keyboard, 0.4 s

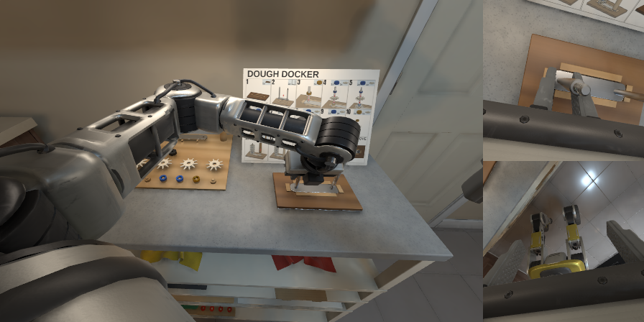R 259 119 74, 0 100 0, 82 0 -57, 110. L 155 343 349, 2 87 50, 100 0 -4, 21. Base. Head 35 40. Camera 408, 0 64 77, 100 0 0

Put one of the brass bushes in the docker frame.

L> r4 s2 z22
